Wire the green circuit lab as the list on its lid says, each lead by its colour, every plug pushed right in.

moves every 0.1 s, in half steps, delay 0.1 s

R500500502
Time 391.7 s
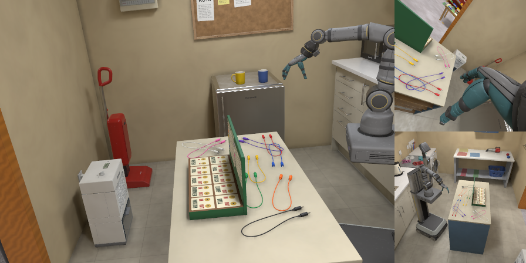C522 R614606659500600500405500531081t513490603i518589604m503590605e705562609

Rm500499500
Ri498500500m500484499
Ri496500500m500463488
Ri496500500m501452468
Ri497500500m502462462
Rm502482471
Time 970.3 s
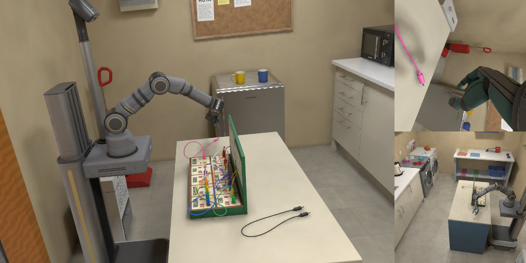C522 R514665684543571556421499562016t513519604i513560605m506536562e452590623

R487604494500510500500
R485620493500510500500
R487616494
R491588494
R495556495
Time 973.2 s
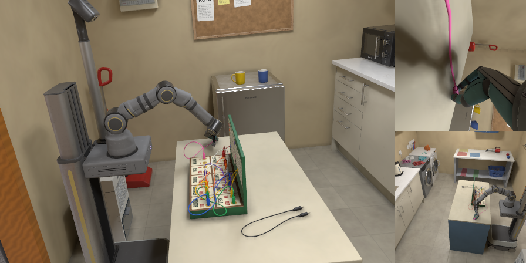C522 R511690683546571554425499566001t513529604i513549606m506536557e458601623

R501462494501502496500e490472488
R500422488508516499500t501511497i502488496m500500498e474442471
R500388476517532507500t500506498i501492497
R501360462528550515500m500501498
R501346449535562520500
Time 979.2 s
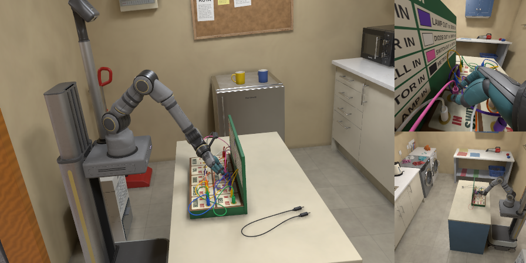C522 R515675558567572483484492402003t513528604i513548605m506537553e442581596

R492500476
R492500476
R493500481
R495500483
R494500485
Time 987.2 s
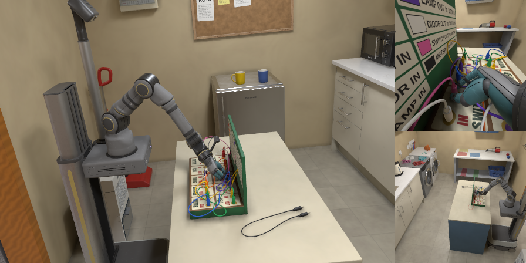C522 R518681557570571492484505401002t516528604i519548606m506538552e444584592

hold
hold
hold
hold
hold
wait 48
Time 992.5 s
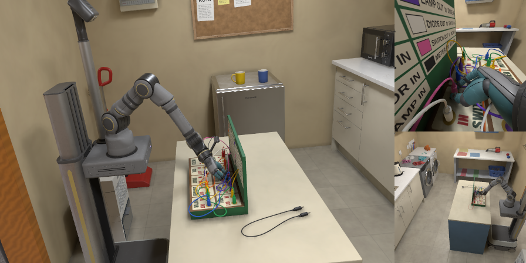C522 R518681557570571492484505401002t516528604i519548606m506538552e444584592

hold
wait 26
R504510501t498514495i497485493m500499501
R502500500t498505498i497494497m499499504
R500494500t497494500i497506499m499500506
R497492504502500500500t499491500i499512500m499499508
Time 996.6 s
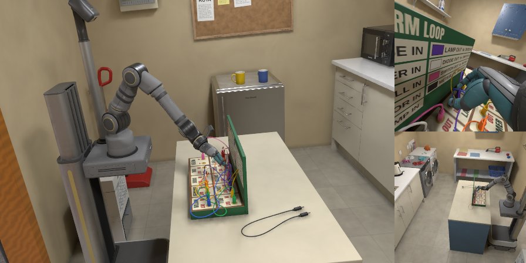C522 R515661551554584492525475407017t513519604i513559605m505537562e432572597

R487460469439440548500
R487462469439440548500
R487468469439442548500
R485470467437444548500
R484476465437444550500
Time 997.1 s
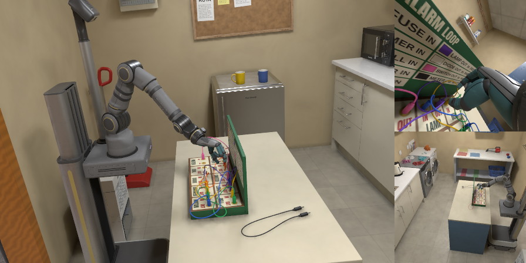C522 R512653545532591473569459440017t513519604i513559605m505537562e427569599

R480480462437446550500
R477488457436446552500
R475494455436446552500
R472500449438448552500
R471504446443452549500
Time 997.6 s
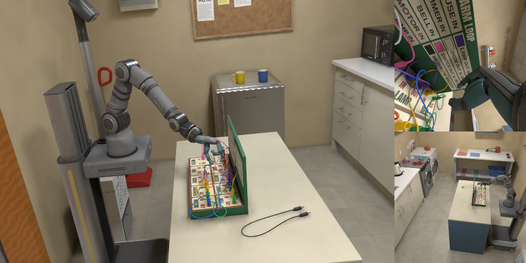C522 R508649537517581444595472487017t513519604i513559605m505537562e424568599

R472506449454462541500
R477506457466472531500
R484504473479482519500
R493502485
hold
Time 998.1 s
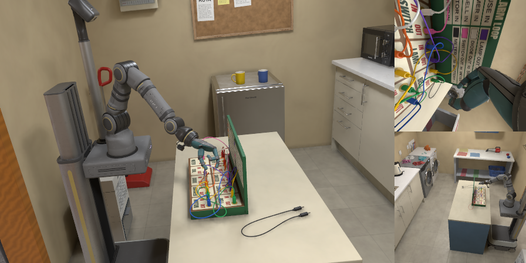C522 R503650527513566426599498516017t513519604i513559605m505537562e424569595

R500500498500500502500
hold
hold
hold
hold
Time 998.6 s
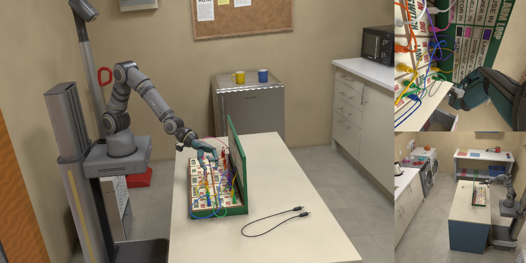C522 R502650526513565425598500518017t513519604i513559605m505537562e424569595

B500497500
B500491500
B499483500
B499476500
B499470499
B499464499
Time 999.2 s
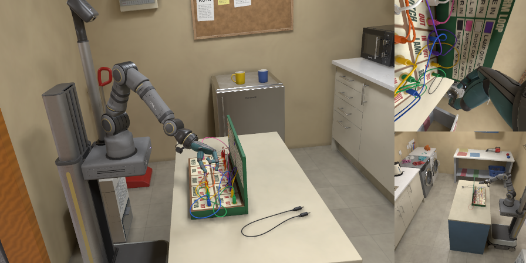C522 R502650521513565425598500518017t513519604i513559605m505537562e423569589

B498458499
B498451499
B498446499
B498441499
B498437499
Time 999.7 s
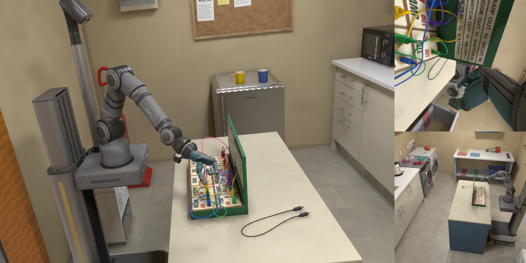C522 R501650498513565425598500517017t513519604i513559605m505537562e423569566

B498433499
B498430499
B497427499
B497425499
B497423499
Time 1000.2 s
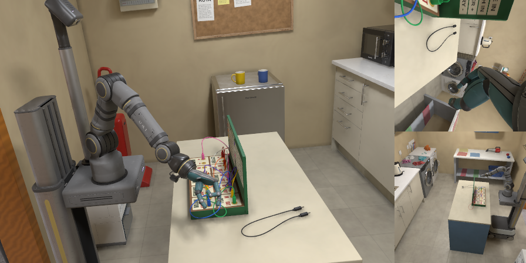C522 R500650463513565425599500517017t513519604i513559605m505537562e422569532

B497422498
B497422498
B497423499
B498424499
B498426499
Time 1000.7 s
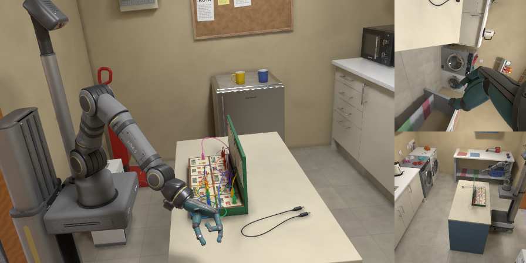C522 R499650423512565425599500516017t513519604i513559605m505537562e421569492

B498428499
B497431499
B497434499
B497438499
B498443499
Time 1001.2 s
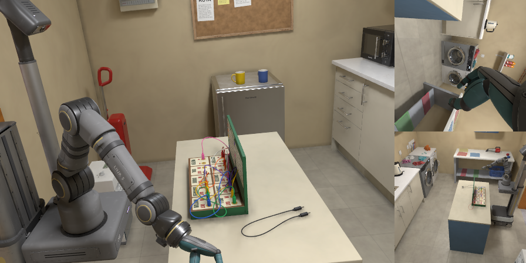C522 R498650386512565425599500516017t513519604i513559605m505537562e420569455

B498448499
B499454499
B499459499
B499466499
B499472499
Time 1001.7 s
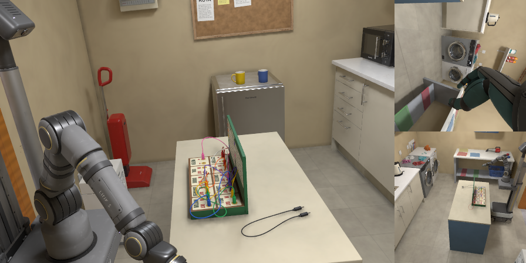C522 R496650359512565425599500516017t513519604i513559605m505537562e419569430

B499479500
B499486500
B500493500
B500497502
B500496507
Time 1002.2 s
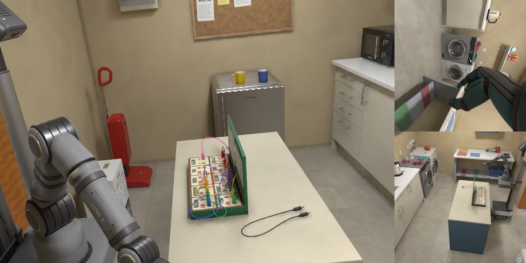C522 R496650349512565425599500516017t513519604i513559605m505537562e419569420

B500493514
B501488522
B501484529
B501480536
B501477543
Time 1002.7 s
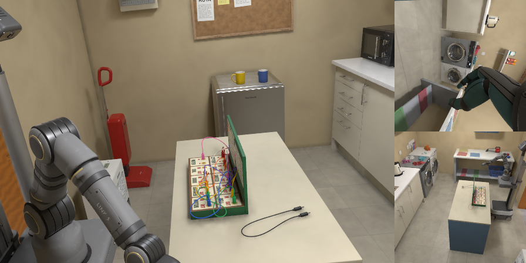C522 R501650352516565426598500521017t513519604i513559605m505537562e420569417

B501474549
B502471555
B502468560
B503464566
B503462571
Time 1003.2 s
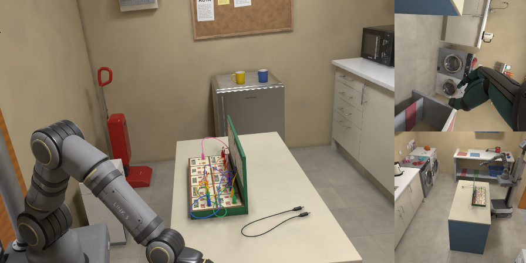C522 R516650362529565430592500538017t513519604i513559605m505537562e425569412

B503460575
B503458579
B504455582
B504454585
B505453587
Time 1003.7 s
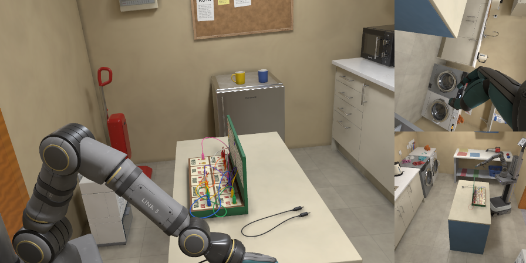C522 R535650381547565440579500562017t513519604i513559605m505537562e434569404

B505453589
B505452590
B504452590
B504451590
B504452589
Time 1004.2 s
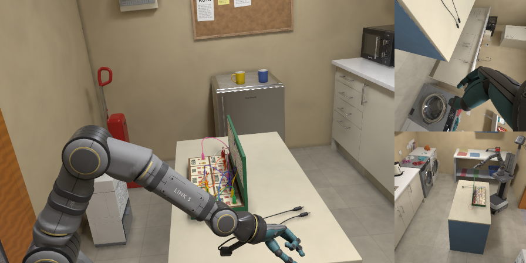C522 R550650408563565457556500583017t513519604i513559605m505537562e446569399

B505453588
B505454586
B504455584
B503457581
B503459577
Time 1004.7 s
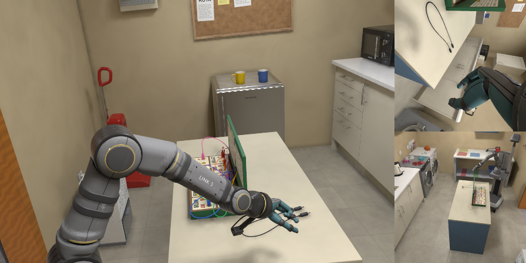C522 R555650438573565479527500596017t513519604i513559605m505537562e459569398

B503461573
B503463568
B503466563
B502469557
B502472552
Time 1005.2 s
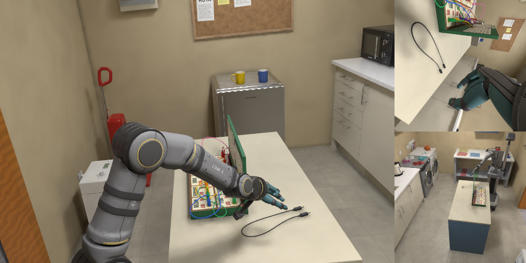C522 R553650463576565498502500600017t513519604i513559605m505537562e470569400

B501475546
B501479539
B501483532
B501487525
B500490518
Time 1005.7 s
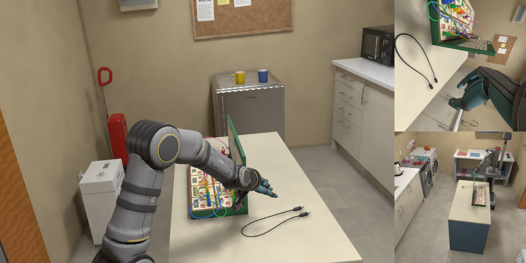C522 R548650478575565510487500599017t513519604i513559605m505537562e476569403

B500494511
hold
hold
hold
hold
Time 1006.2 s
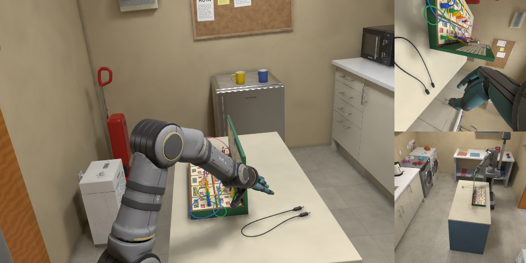C522 R546650482575565513483500599017t513519604i513559605m505537562e477569404

R509490510502504498500
R521480520505508495500
R542472542510518491500
R562472561510524490500
R579492581501522492500
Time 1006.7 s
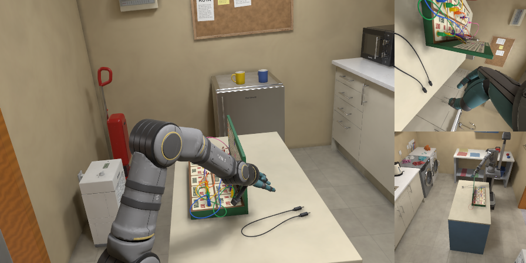C522 R549648484577563511487499599017t513519604i513559605m505537562e477569406

R590514591488514498500
R590536593479498504500
R587550586476486510500
R582572575488476510500
R577584562503474507500
